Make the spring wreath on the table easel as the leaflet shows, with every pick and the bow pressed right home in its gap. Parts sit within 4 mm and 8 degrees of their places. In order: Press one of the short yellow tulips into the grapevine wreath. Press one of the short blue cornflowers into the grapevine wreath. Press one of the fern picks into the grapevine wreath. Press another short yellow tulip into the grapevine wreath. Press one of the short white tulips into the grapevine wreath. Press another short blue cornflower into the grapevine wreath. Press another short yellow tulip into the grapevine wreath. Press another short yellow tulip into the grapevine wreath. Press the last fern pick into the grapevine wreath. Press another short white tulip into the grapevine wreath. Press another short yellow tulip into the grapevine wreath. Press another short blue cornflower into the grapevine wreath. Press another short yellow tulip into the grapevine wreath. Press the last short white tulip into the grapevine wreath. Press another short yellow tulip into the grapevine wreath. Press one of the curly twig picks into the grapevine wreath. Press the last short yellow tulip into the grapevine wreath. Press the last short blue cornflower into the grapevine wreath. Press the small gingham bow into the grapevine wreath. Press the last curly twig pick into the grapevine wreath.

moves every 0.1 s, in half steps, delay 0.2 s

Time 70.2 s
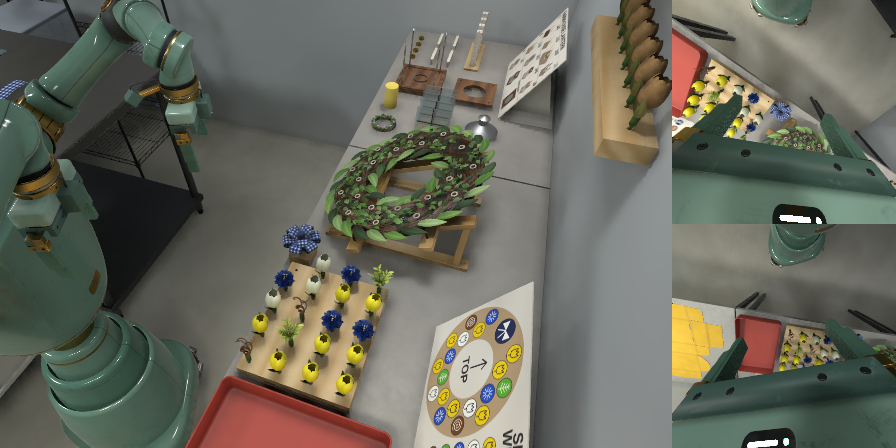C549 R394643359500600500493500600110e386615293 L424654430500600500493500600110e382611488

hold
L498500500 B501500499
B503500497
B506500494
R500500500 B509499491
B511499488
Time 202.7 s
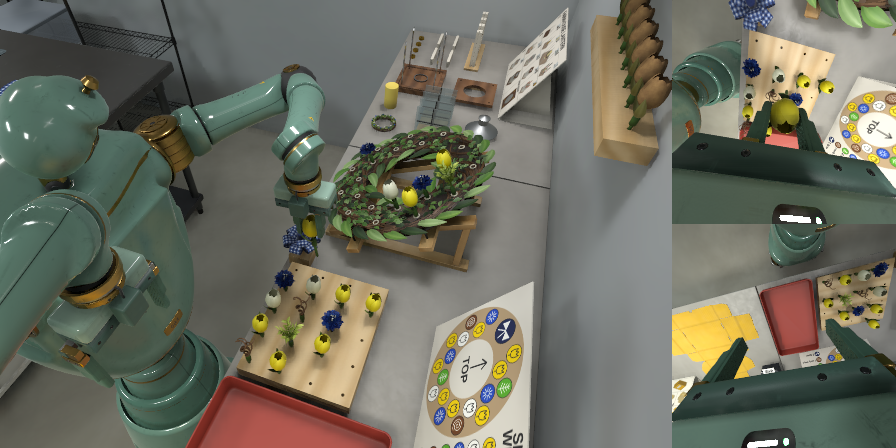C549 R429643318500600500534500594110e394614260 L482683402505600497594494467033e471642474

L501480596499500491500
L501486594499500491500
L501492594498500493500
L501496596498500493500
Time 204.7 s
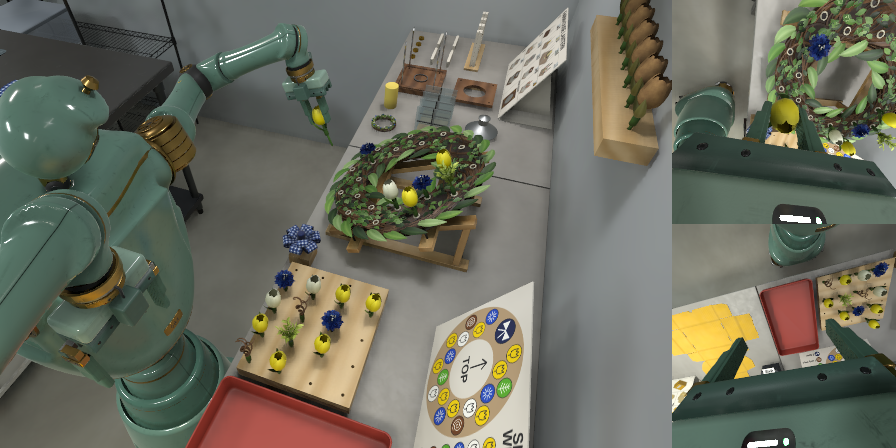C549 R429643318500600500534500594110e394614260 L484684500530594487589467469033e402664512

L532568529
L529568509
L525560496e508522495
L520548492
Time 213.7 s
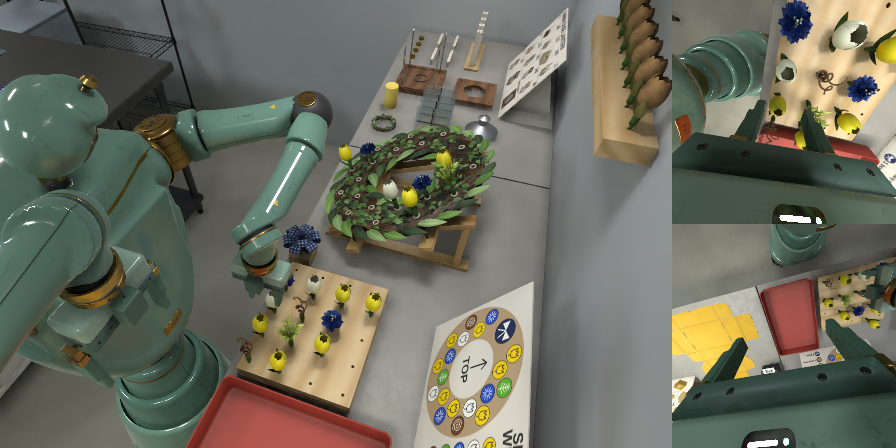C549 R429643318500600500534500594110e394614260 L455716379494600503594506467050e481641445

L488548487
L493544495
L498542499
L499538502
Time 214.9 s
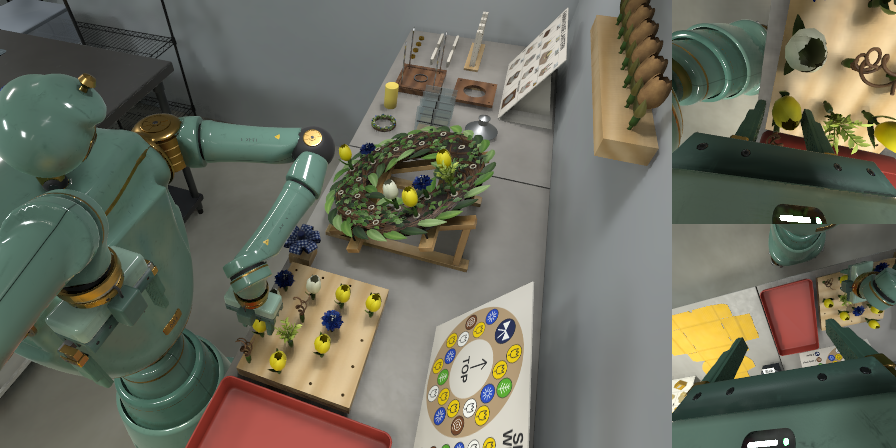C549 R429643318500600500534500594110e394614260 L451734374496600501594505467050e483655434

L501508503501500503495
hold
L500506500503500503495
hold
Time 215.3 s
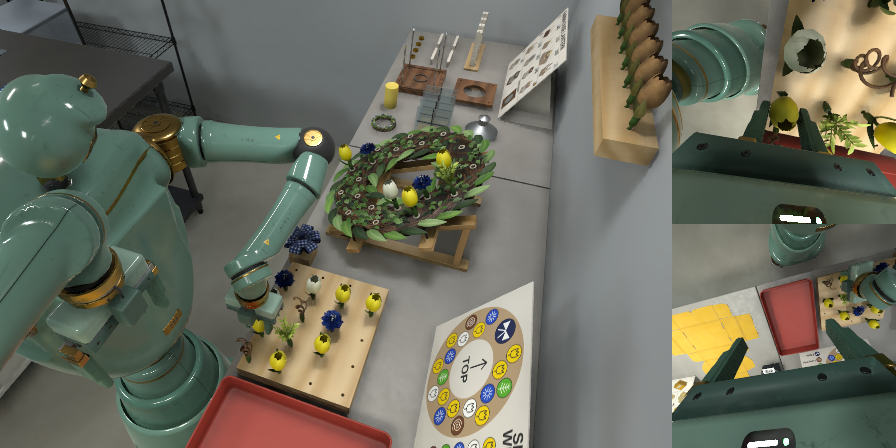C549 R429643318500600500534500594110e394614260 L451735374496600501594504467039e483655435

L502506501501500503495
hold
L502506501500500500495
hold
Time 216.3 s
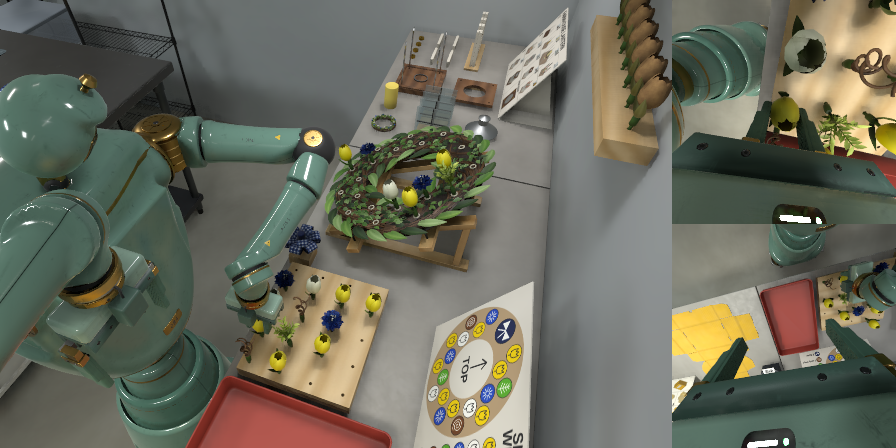C549 R429643318500600500534500594110e394614260 L451735374494600502594506467034e483655434

L503458499
L503454499
L503442499
L497428501
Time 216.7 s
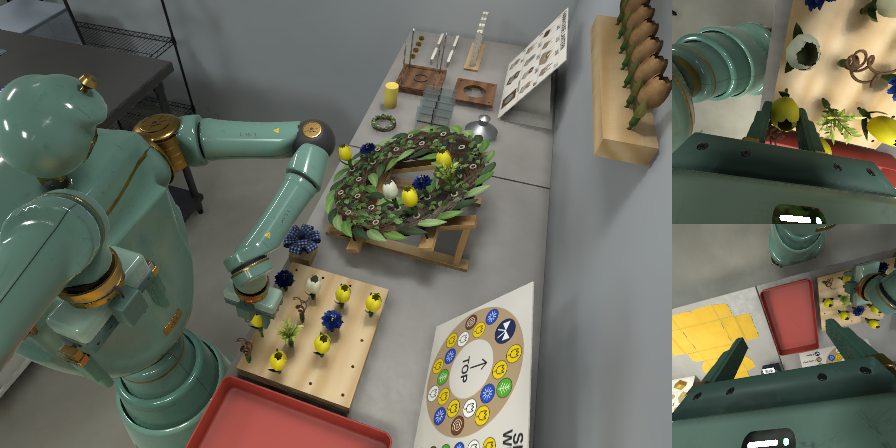C549 R429643318500600500534500594110e394614260 L451728374493600502594507467033e483651435

L498418506
L502412507
L509410516
L515414529
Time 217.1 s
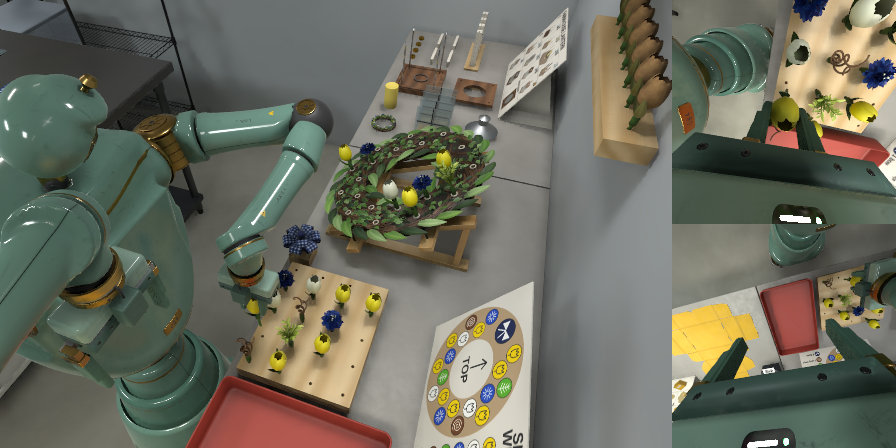C549 R429643318500600500534500594110e394614260 L451713374495600501594505467033e482640437

L522424544500500500500
L528434557501500498500
L534448568501500498500
L536460575501500496500
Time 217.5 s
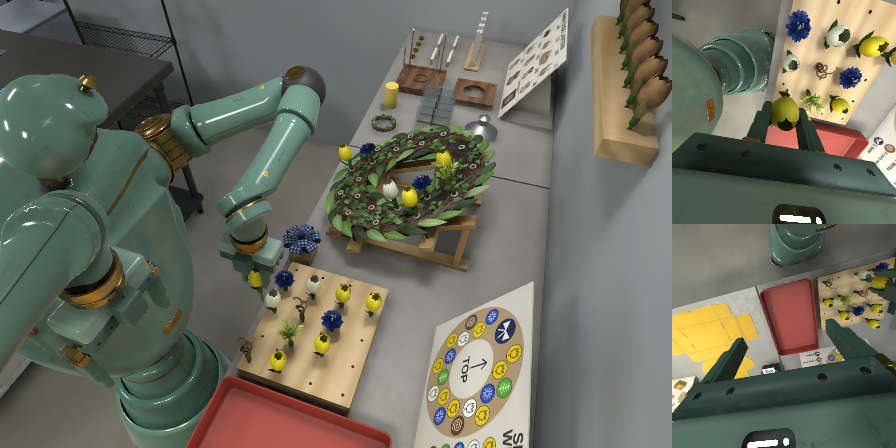C549 R429643318500600500534500594110e394614260 L455696381495600501594505467033e478629447

L538470580500500496500
L540476583500500496500
L541480586500500496500
L543480586500500494500
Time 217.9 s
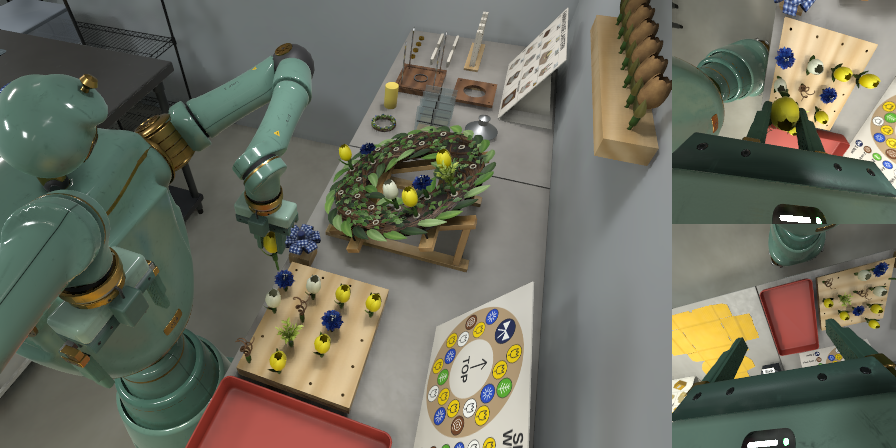C549 R429643318500600500534500594110e394614260 L462688396498600500594502467033e472627466

L541480586498500493500
L539480585499500491500
L540482583499500491500
L538484582501500492500
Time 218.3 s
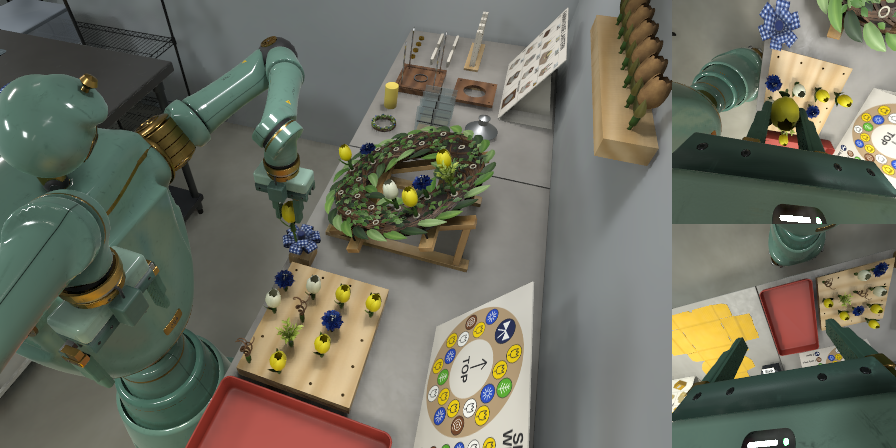C549 R429643318500600500534500594110e394614260 L471684414502600498594497467033e462632485

L536484582500500494500
L534484585499500491500
L531484588499500491500
L529484590499500491500
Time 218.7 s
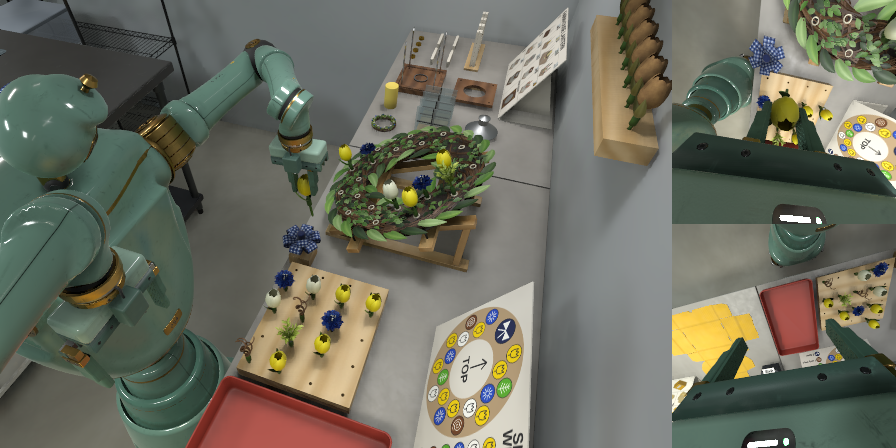C549 R429643318500600500534500594110e394614260 L478680430507600496594492467033e450640497

L529488588499500491500
L529492588499498491500
L529496590499498491500
L527500593499500491500
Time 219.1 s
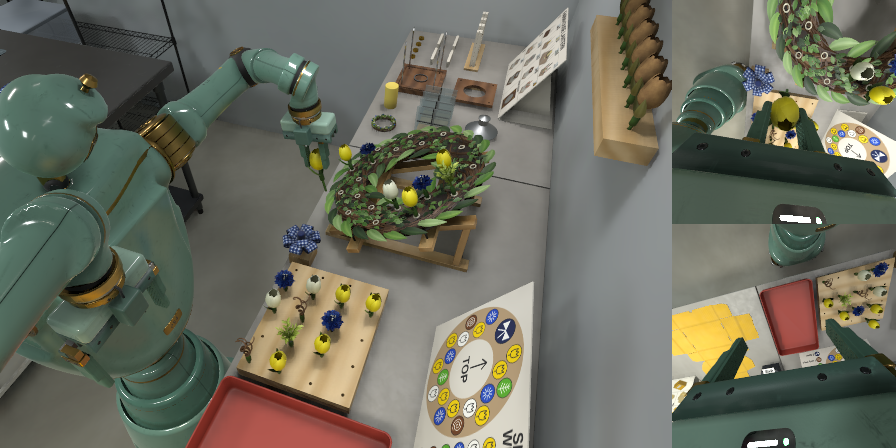C549 R429643318500600500534500594110e394614260 L485677448514599494593485467033e438648505

L523502592499500491500e457542514
L521502593497500490500
L521502593498500493500
L520502595498500493500
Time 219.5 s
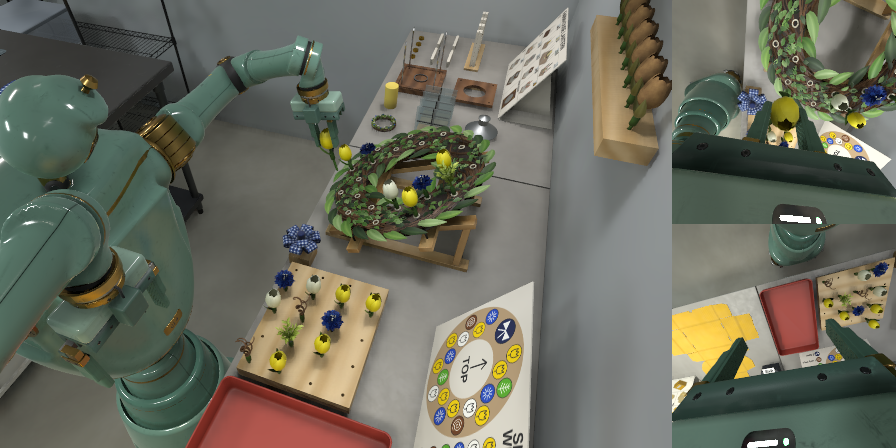C549 R429643318500600500534500594110e394614260 L490677467520598492592479468033e428656509

L520504595498498493500e476530502
L520506595499498491500
L519508592498500493500
L517510592500500494500e496520499
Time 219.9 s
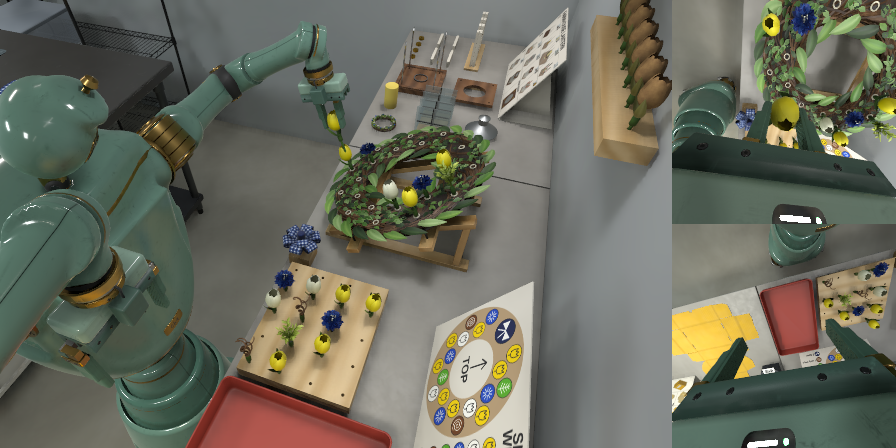C549 R429643318500600500534500594110e394614260 L494678486525596490591473468033e422663510

L521504593500500494500
L523502594500498494500
L525504593
L525510588501500496500
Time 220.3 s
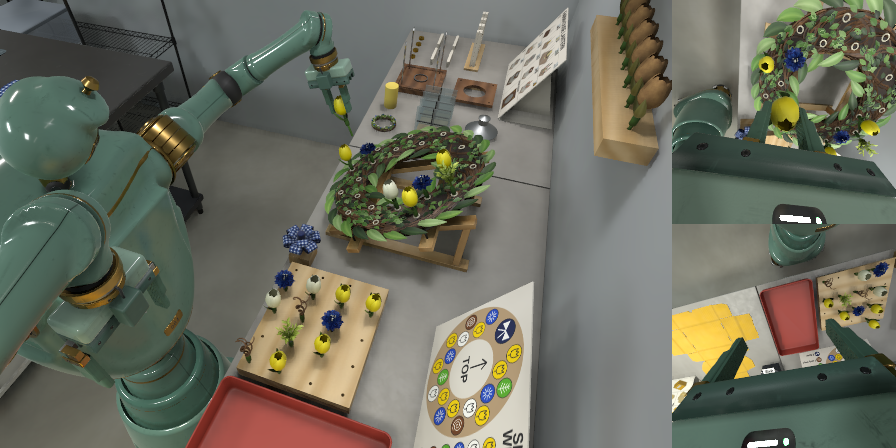C549 R429643318500600500534500594110e394614260 L498679505529595488590469468033e421666510

L530524579501500496500
L533538572
L536554552501498496500
L537564533
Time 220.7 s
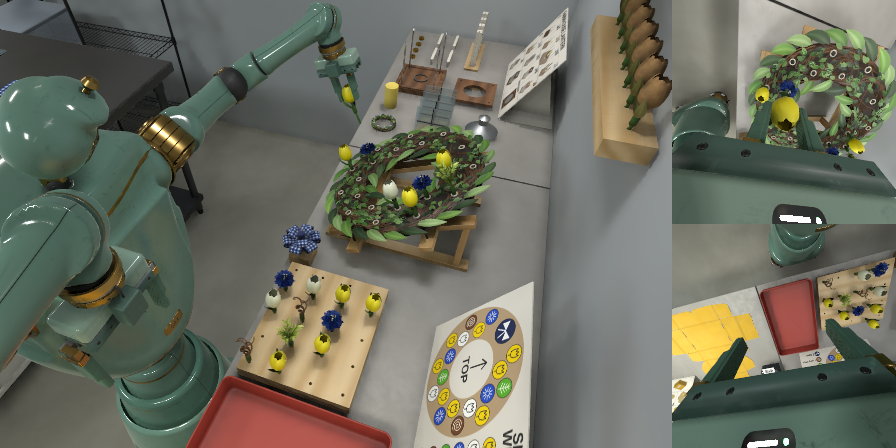C549 R429643318500600500534500594110e394614260 L504683522531594487589467469033e425664510

L535564515
L529558502
L523552496
L517546495
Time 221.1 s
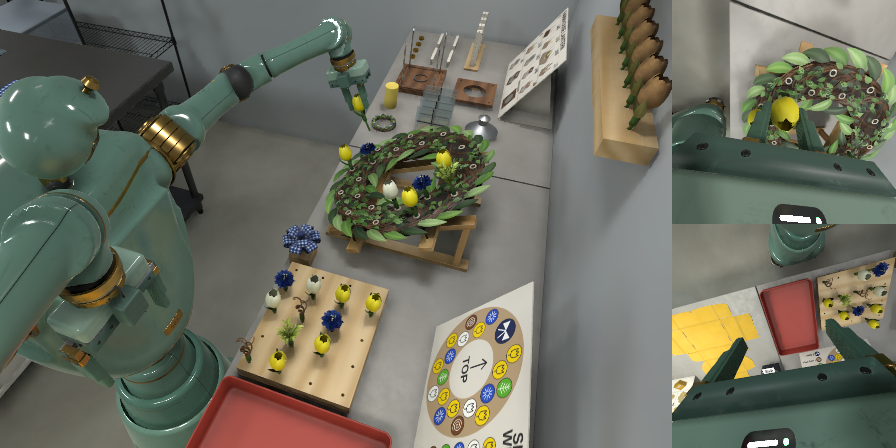C549 R429643318500600500534500594110e394614260 L512695528532594487589466469033e429662509

L515538495
L513532494
L510524495
L507516498e504488500
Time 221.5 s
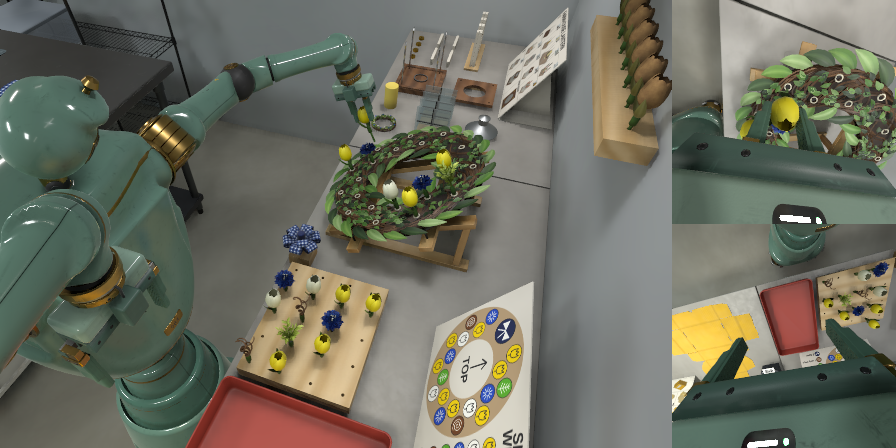C549 R429643318500600500534500594110e394614260 L515704527532594488589466469033e430661509

hold
hold
hold
hold
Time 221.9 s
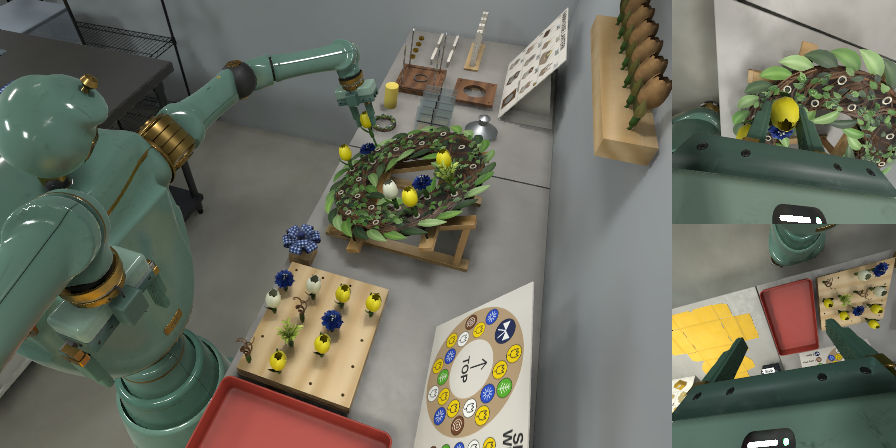C549 R429643318500600500534500594110e394614260 L517707527532594488589466469033e431659508

hold
L501500498
L501502498499502502500
hold
L502502501
L502506501497500501500
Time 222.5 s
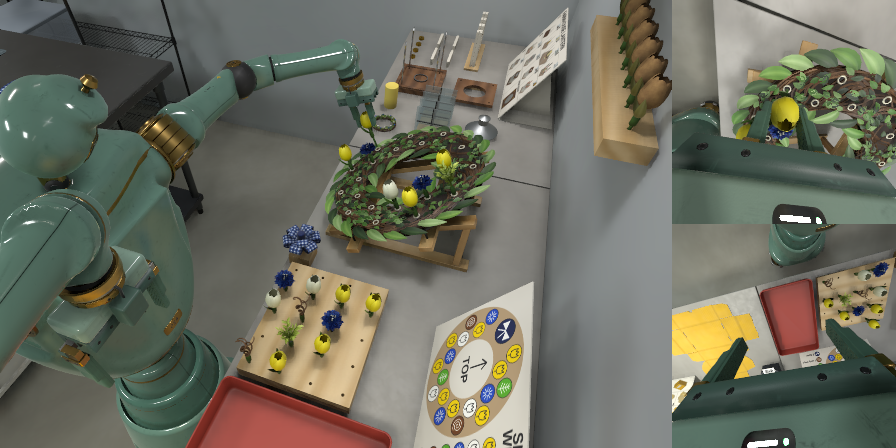C549 R429643318500600500534500594110e394614260 L517708527532594488589466469033e431659508

L501508498
L501508498500500500500
L503508499
L504510500
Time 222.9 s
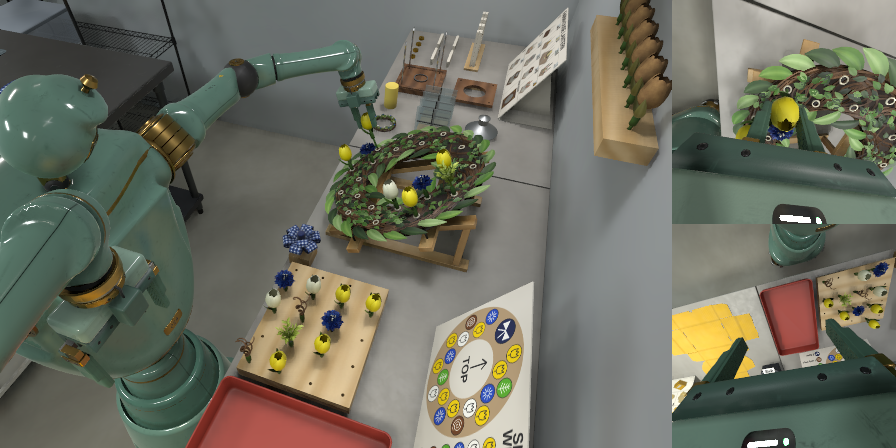C549 R429643318500600500534500594110e394614260 L517709526531594486589466469033e433657508

L505510498
L505510498
L504510500
L504508500
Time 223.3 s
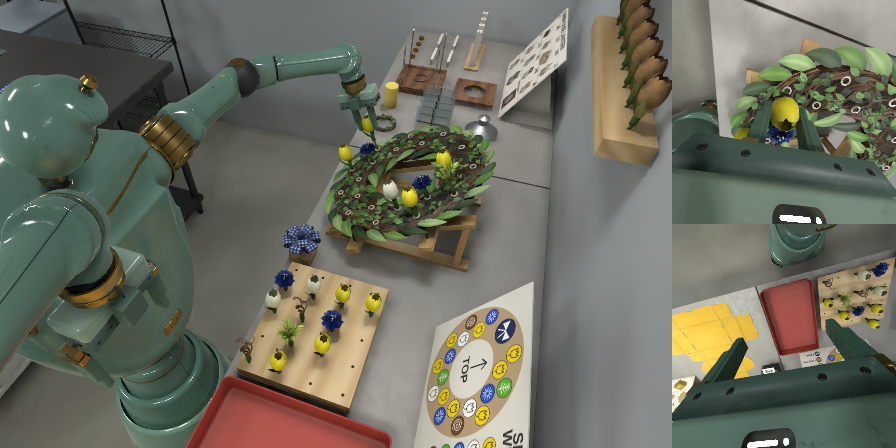C549 R429643318500600500534500594110e394614260 L518711526531594487589466469033e434657508

L504510500
L504512500
L504512500
L504512500
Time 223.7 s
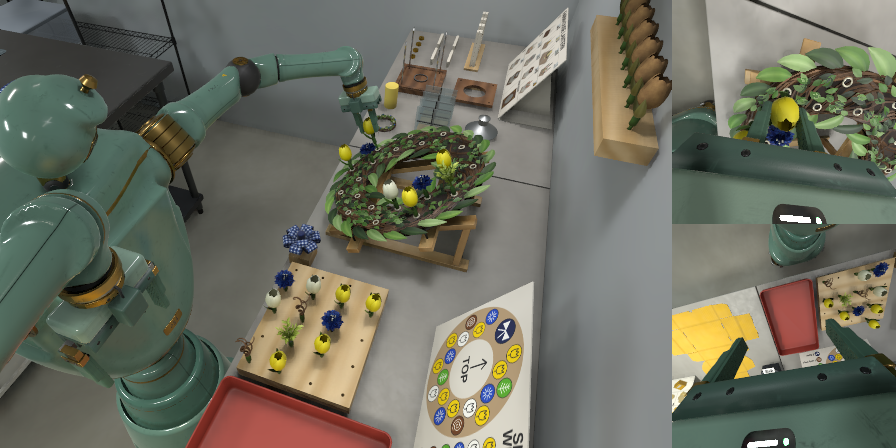C549 R429643318500600500534500594110e394614260 L519713526531594487589466469033e435656507

L504514500
L506518500
L507520498
L507518498
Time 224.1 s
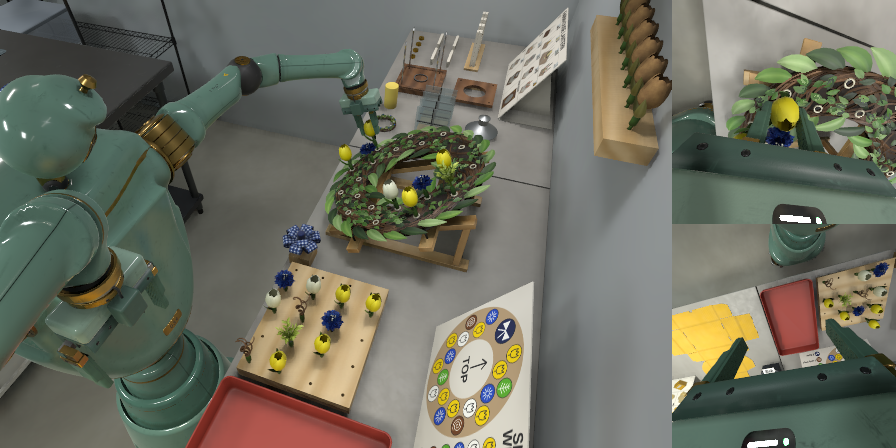C549 R429643318500600500534500594110e394614260 L520714526531594487589466469033e436655507

L507516498
L507518498
L507518498
hold
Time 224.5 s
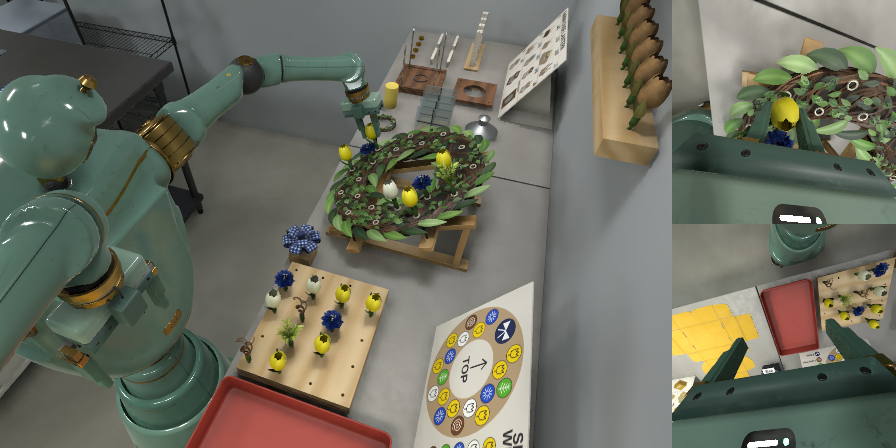C549 R429643318500600500534500594110e394614260 L521717525531594487589466469033e438654506

L504516500
hold
hold
L501506498
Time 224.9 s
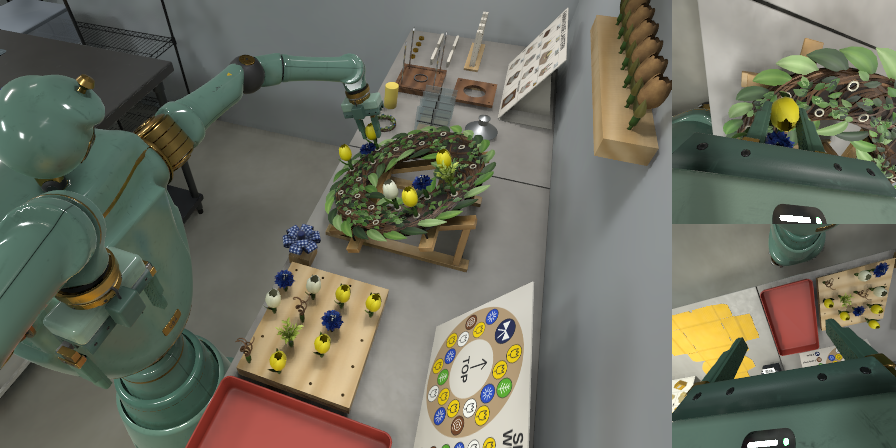C549 R428643318500600500534500594110e394614260 L521717525531594487589466469033e438654506

L498498499498500499514
hold
hold
L496496499
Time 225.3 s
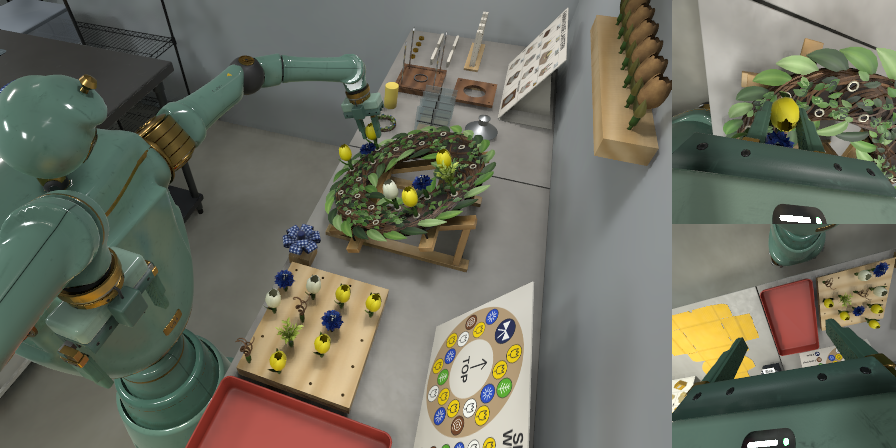C549 R429643318500600500534500594110e394614260 L521717525531594487589467469035e437655506

L498496499
hold
hold
hold
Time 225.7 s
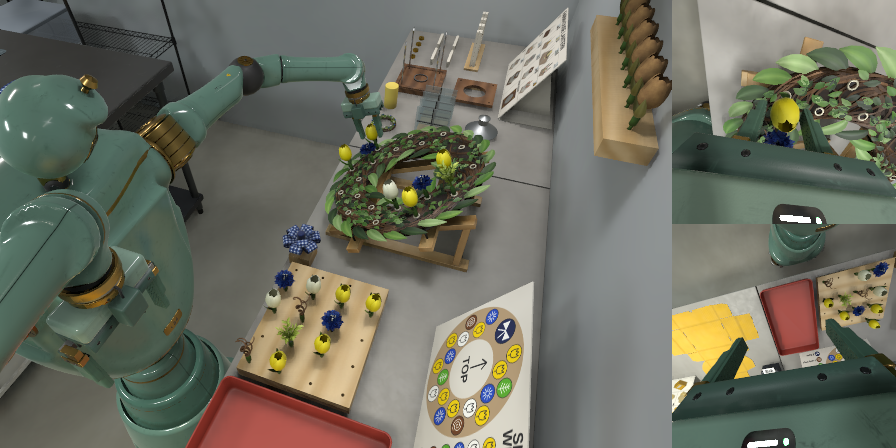C549 R429643318500600500534500594110e394614260 L521717525531594487589466469047e437655506

hold
L495492502
L492486505
L487474506
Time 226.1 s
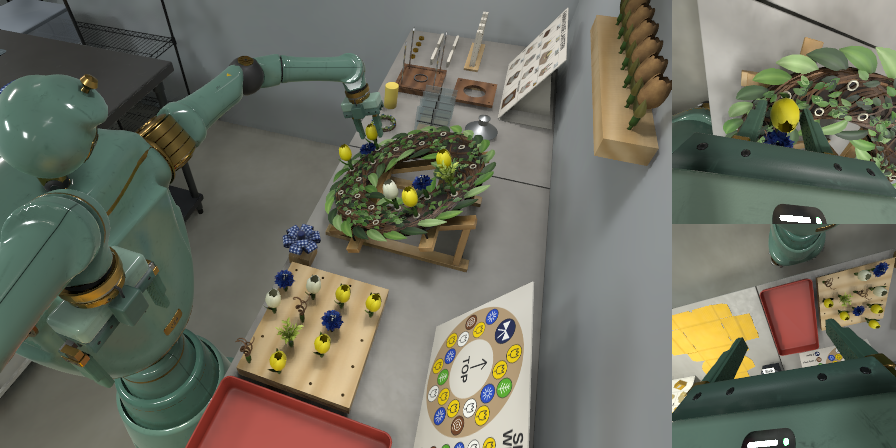C549 R429643318500600500534500594110e394614260 L521717525531594486589466469047e437655506

L485464505
L478454507e477504511
L474446501
L466444477
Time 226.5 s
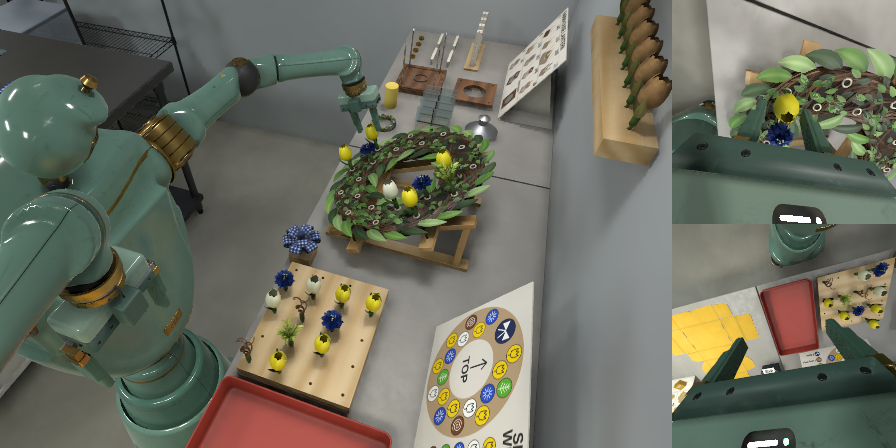C549 R429643318500600500534500594110e394614260 L518711526532594486589466469047e434657507

L461448449
L461460428501500503500
L464474414
L471488406500502504500
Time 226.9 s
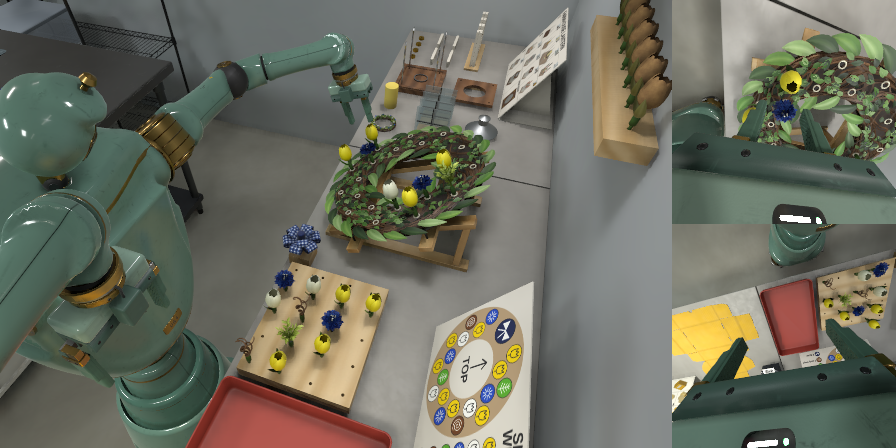C549 R429643318500600500534500594110e394614260 L511700520532594487589466469047e426660510

L474494403500502506528
L473496400500502506500
L471498400500500506500e493500502
L472498398500500506500
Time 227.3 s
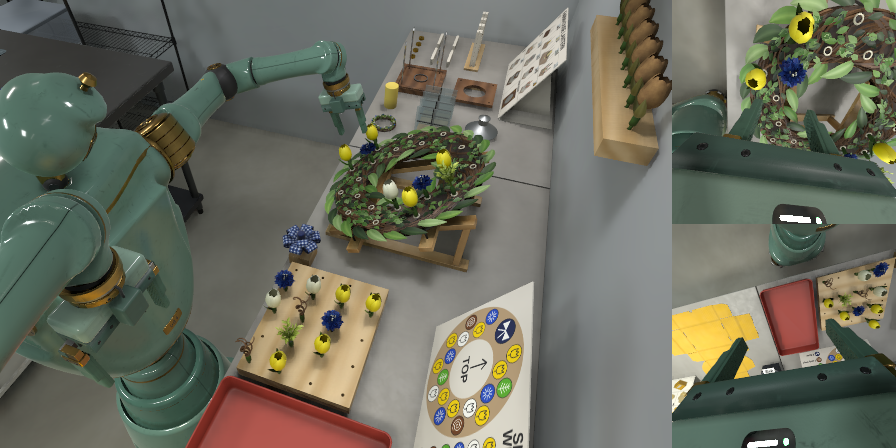C549 R429643318500600500534500594110e394613260 L505697502529595489590468468073e419662511

L473496400499502508500
L473496400501502509500
L470498402501500509500e527486495
L470500402501500509500
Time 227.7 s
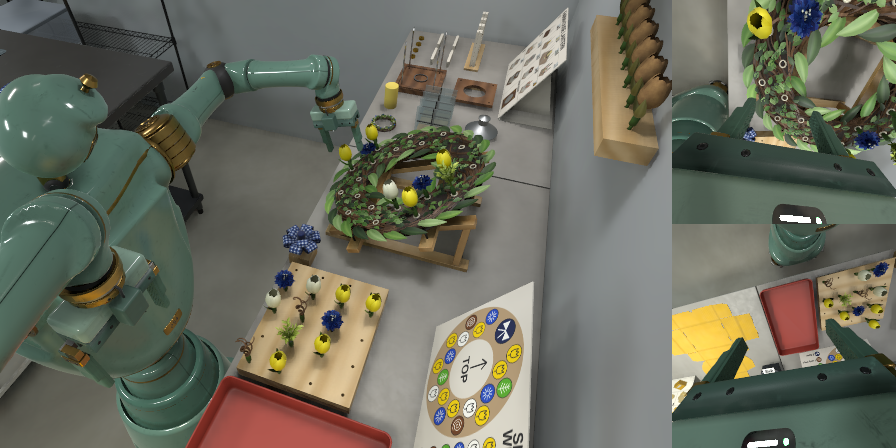C549 R429643318500600500534500594110e394614260 L500696482526596490591472468075e419661511

L472500404501502509500
L473502405501502509500
L476500404501500509500
L474502403503500510500
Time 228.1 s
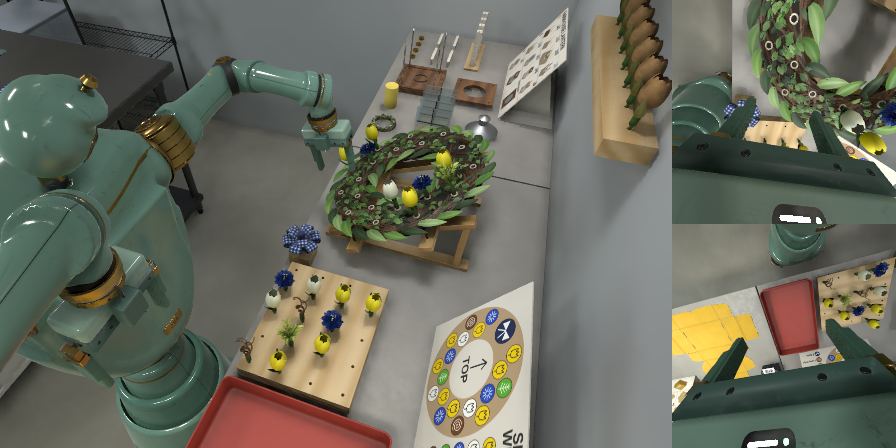C549 R429643318500600500534500594110e394614260 L494696462521598492592478468075e425657510

L474506403503500510500
L472508404503500510500
L472508404501500509500
Re498500499 L472510404501502509500e575466449
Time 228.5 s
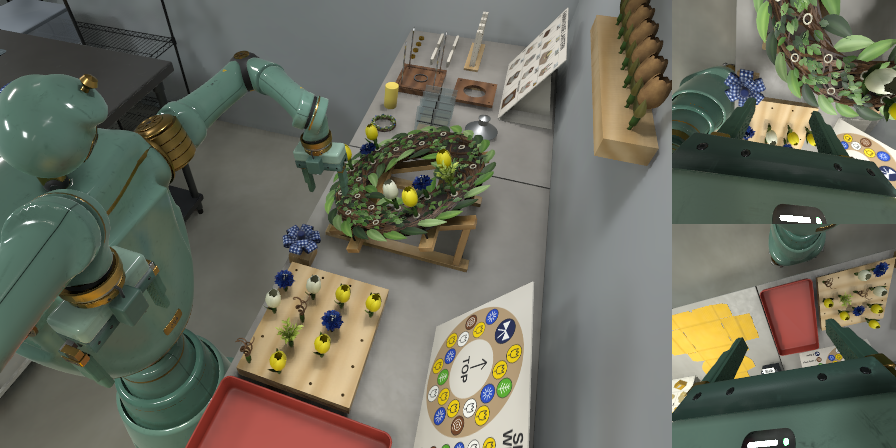C549 R429643318500600500534500594110e394614260 L489697442515599495593484468075e438651506

L472514404501502509500
L475518407502500507500
L475524407502500507500
L475526407502500507500
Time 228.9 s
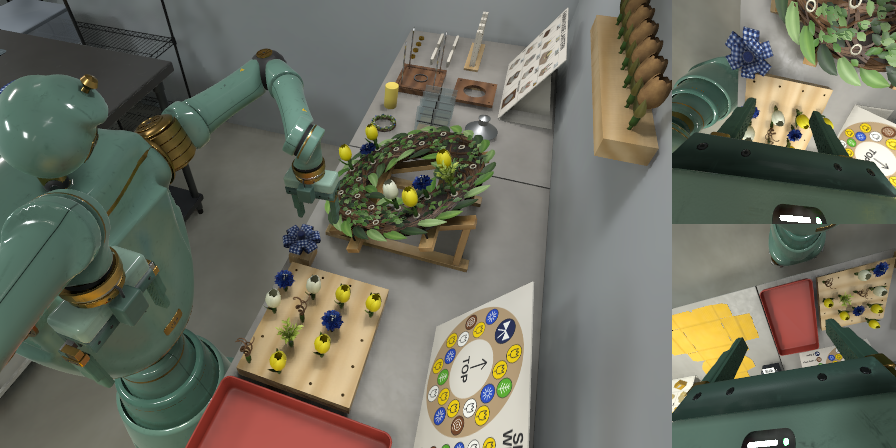C549 R429643318500600500534500594110e394614260 L483699423509600497594491467075e454645495

L472526409502500507500
L472526409502500507500
L474528409500500506500
L476526410500500504500
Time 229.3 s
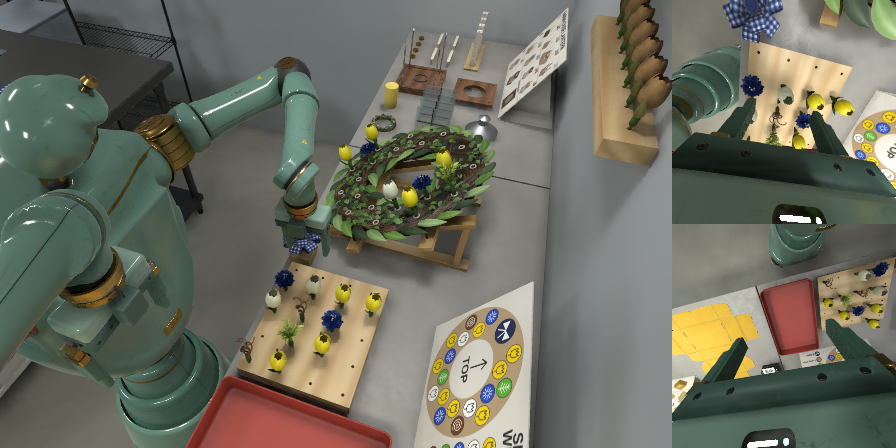C549 R429643318500600500534500594110e394614260 L478705404504600499594496467075e469641478

L476524410
L478526411499500502500
L480532416
L482538429499500502500
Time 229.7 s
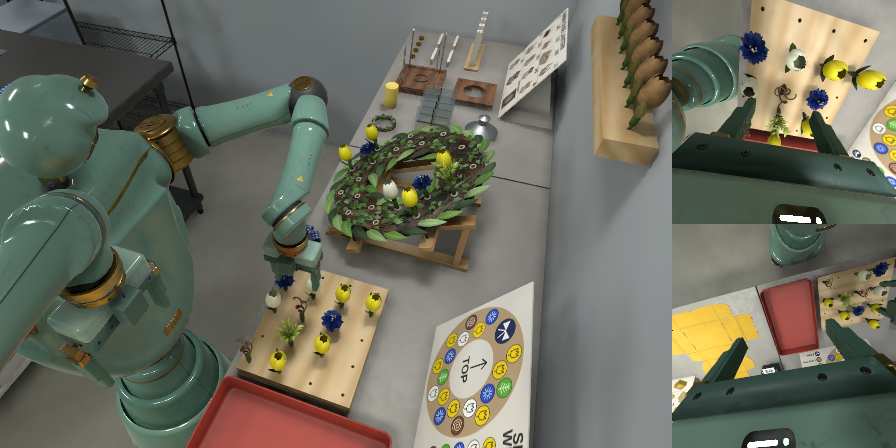C549 R429643318500600500534500594110e394614260 L473710385501600501594499467075e479640458

L484542441
L488544457
L492544469
L497542484
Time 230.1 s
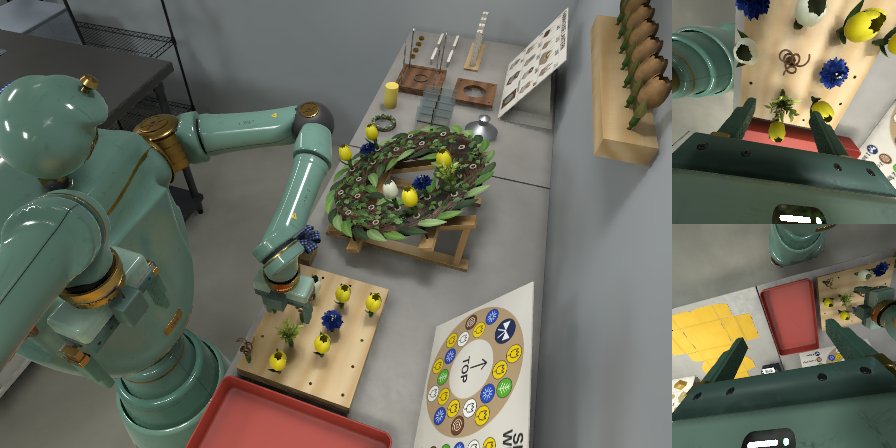C549 R429643318500600500534500594110e394614260 L469719371500600501594501467075e482644440

L500542496
L498540499
L500534500
L500524500
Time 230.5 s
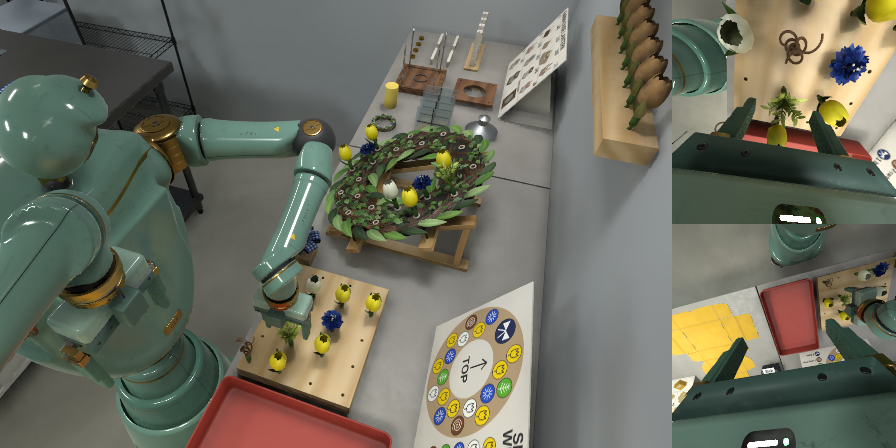C549 R429643318500600500534500594110e394614260 L468728368500600501595500467075e483651435

L499516502
L499508502
hold
hold
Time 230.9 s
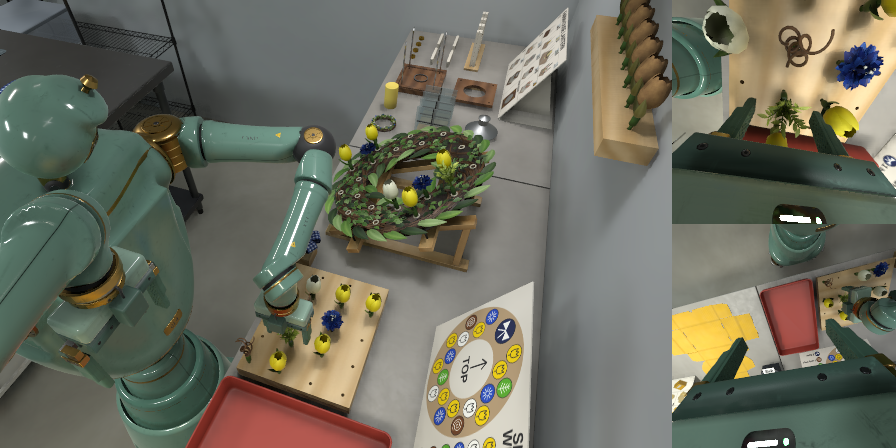C549 R429643318500600500534500594110e394614260 L468732368500600500594500467075e483655435

hold
L500498500500500500495
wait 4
L498500499500500500495
hold
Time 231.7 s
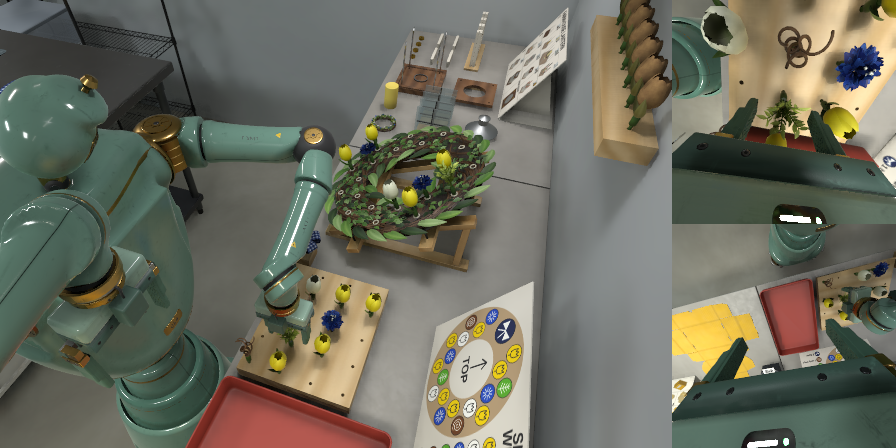C549 R429643318500600500534500594110e394614260 L468733368500600500595500467070e483655435

L500500500500500500495
hold
L499498502498500499495
hold
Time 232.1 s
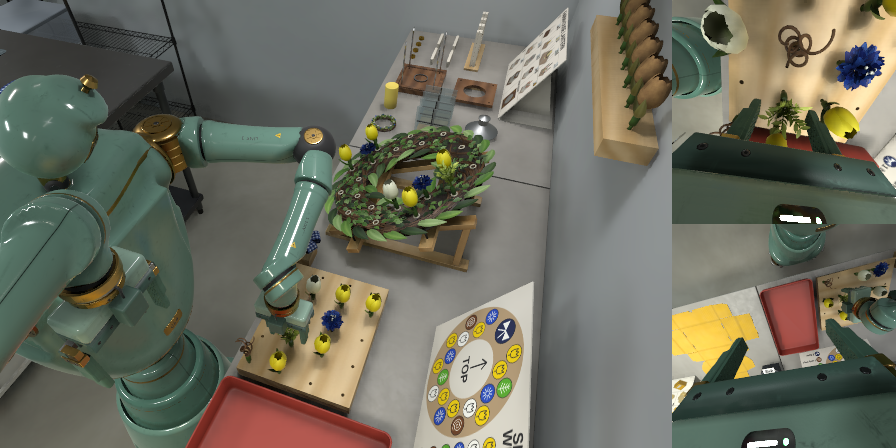C549 R429643318500600500534500594110e394614260 L468733368500600500595500467062e483655435

hold
hold
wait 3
L500492500
L500484500
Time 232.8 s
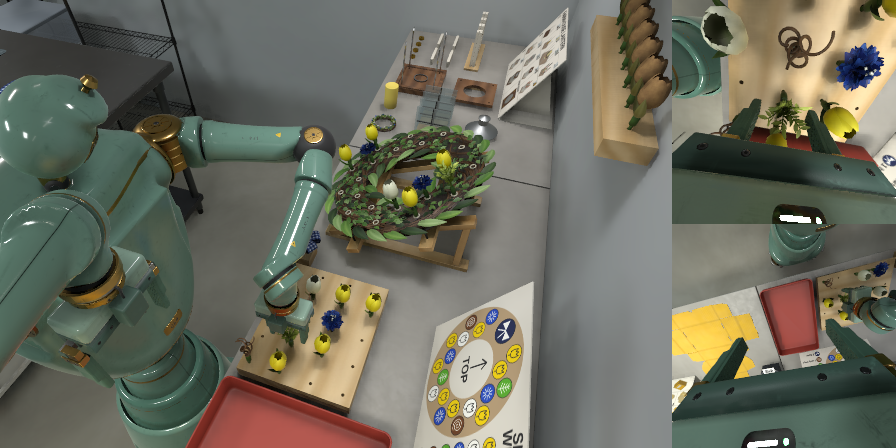C549 R429643318500600500534500594110e394614260 L468732368500600500595500467062e483655435

L500474500
L497466501
L497460501
L499456502
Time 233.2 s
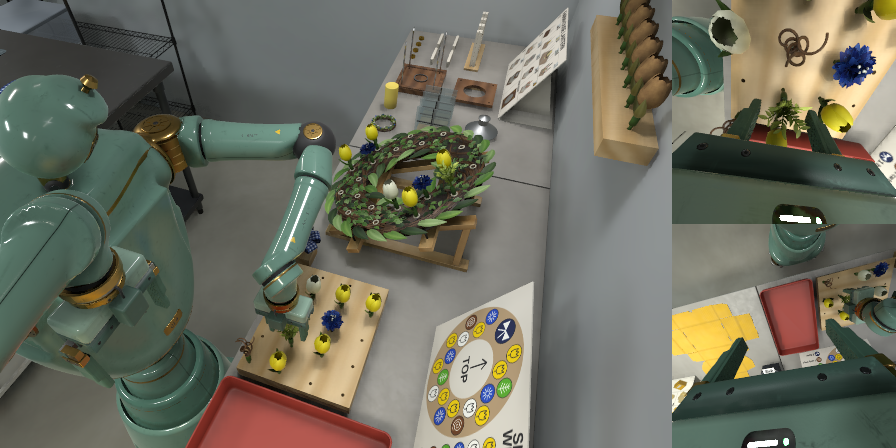C549 R429643318500600500534500594110e394614260 L468729368500600499595500467062e483653436

L499444502
L499430502
L499416502
L500410504
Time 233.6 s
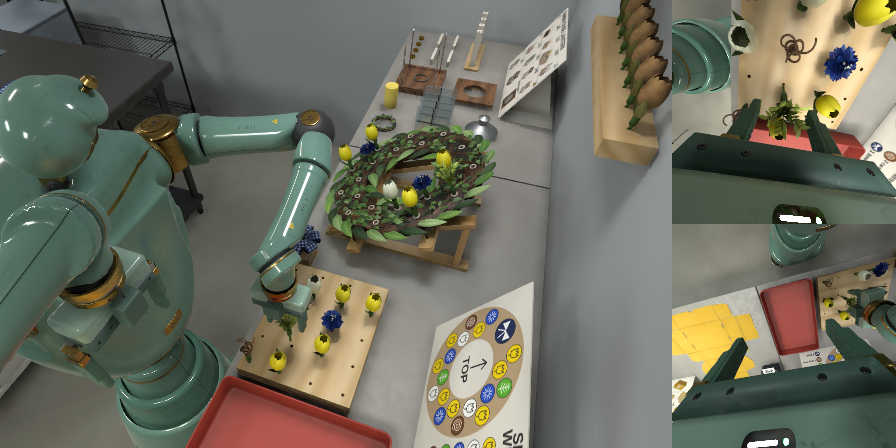C549 R429643318500600500534500594110e394614260 L468718368500600499595499467062e483646437

L505408517
L507412533
L511422551501500498500
L514434565500500496500
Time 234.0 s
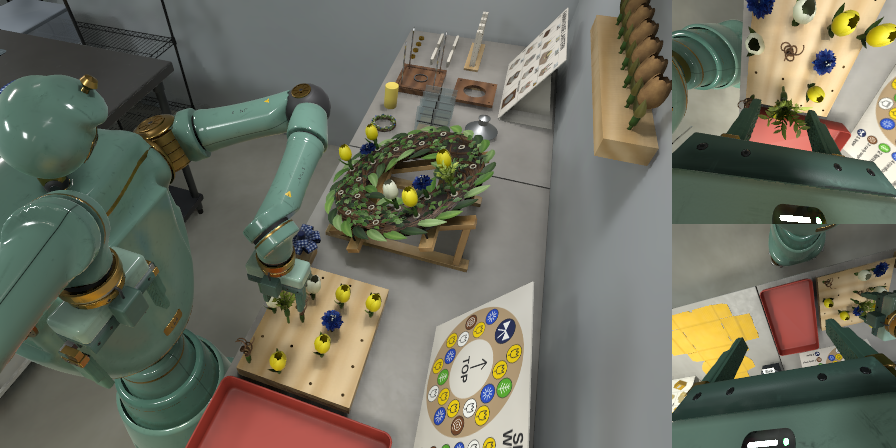C549 R429643318500600500534500594110e394614260 L469700370500600499594499467062e481634440

L519450575500500496500
L521464582500500496500
L520472589498500493500
L517476592499500491500
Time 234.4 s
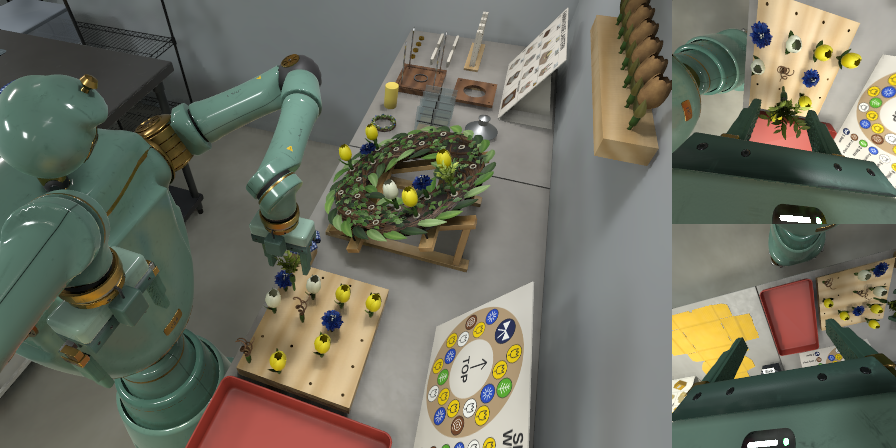C549 R429643318500600500534500594110e394614260 L472687384503600498594496467062e476627455

L518476594499500491500
L520476595499500491500
L520476597497500490500
L516478595498500489500
